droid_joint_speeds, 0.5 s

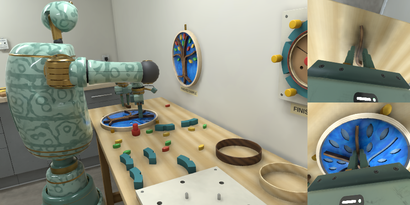R joints 92 7 -100 94 -125 95 78, 415 34 25, 0 0 -100, -31 -95 0, 8. L joints 75 69 -83 117 107 -98 -13, 408 333 19, 0 0 -100, 100 -1 0, 24. Torso joints 326. Base. Camera 76 -1134 416, 33 91 -26, 93 -36 -8

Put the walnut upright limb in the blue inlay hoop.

[0.00, 0.00, 0.00, 0.00, 0.00, 0.00, 0.00, 0.79, 0.00, 0.01, 0.00, 0.00, 0.00, 0.00, 0.00, 1.00, 0.000, 0.000, 0.000, 0.000]
